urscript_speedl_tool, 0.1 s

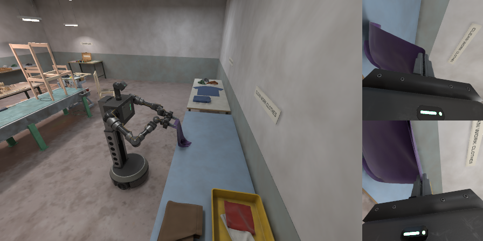R -53 879 1379, 95 27 -15, 27 -96 -4, 2. L -28 877 1532, 93 27 -26, 27 -96 -5, 2. Base. Camera 1180, 1 50 86, 100 -2 0

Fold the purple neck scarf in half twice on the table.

speedl(in_tool([-0.004, 0.100, -0.040, 0.04, -0.01, 0.03]), a=5) # right
rq_move(255) # right
speedl(in_tool([-0.005, 0.101, -0.038, 0.05, -0.01, 0.00]), a=5) # left
rq_move(255) # left
set_base([0.000, 0.000, 0.00])
